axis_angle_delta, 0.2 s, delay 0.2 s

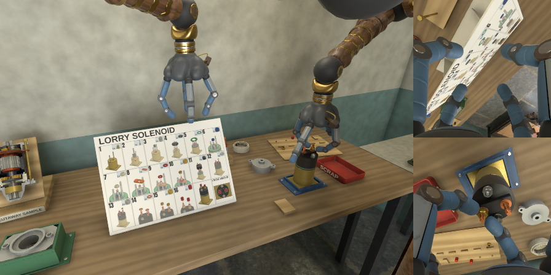R 406 -47 148, 0 0 -100, 92 40 0, 20, tips 0 -20 163, 146 0 158, 0 20 162, -146 0 158. L 505 384 319, 0 0 -100, -17 -99 0, 83, tips 0 51 179, 52 0 179, 0 -51 178, -52 0 179. Base. Camera -191 553 569, 86 -28 -43, -32 -95 -3

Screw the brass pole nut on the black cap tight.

right position: 0.0 0.0 0.0; rotation: -0.01 -0.02 -1.00 16.3; gripper: 0.9; thumb: 0.0 0.6 0.0; index: 0.0 0.0 0.0; middle: 0.0 -0.6 0.1; ring: 0.0 0.0 0.0
left position: 0.0 0.0 0.0; gripper: 8.3; index: -0.1 0.0 0.0; middle: 0.0 0.0 0.0; ring: 0.0 0.0 0.0
base: 0.0 0.0 0.0
